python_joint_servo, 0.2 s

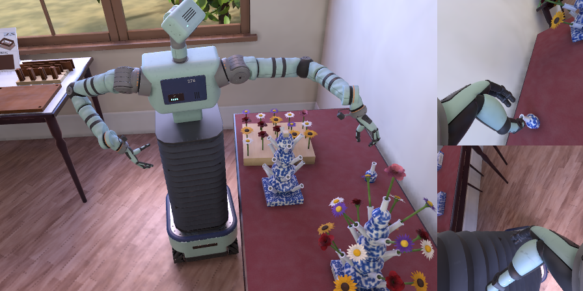R joints -41 63 -11 134 -104 49 -141, 124 -201 772, -33 92 -22, 54 -1 -84, 81, tips 13 -10 103, 18 89 104, 3 90 105. L joints -8 85 17 82 83 -71 61, 416 686 919, -1 -1 -100, -69 -72 1, 33, tips 13 -16 104, 20 -62 105, 5 -62 105. Torso joints 212. Base. Camera 1449 -1 1781, -79 8 -60, 14 99 -6
right.servo_j([-0.709, 1.105, -0.197, 2.333, -1.821, 0.856, -2.457])
right.gripper.move(0.081)
right.move_thumb(0.013, -0.010, 0.103)
right.move_index(0.018, 0.089, 0.104)
right.move_middle(0.003, 0.090, 0.105)
left.servo_j([-0.136, 1.484, 0.294, 1.438, 1.442, -1.239, 1.062])
left.gripper.move(0.033)
left.move_thumb(0.013, -0.016, 0.104)
left.move_index(0.020, -0.062, 0.105)
left.move_middle(0.005, -0.062, 0.105)
torso.move(0.212)
base.move(0.000, 0.000, 0.000)

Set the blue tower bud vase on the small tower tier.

left.servo_j([0.042, 1.428, 0.121, 1.243, 1.335, -1.186, 1.076])
left.move_thumb(0.012, -0.016, 0.104)
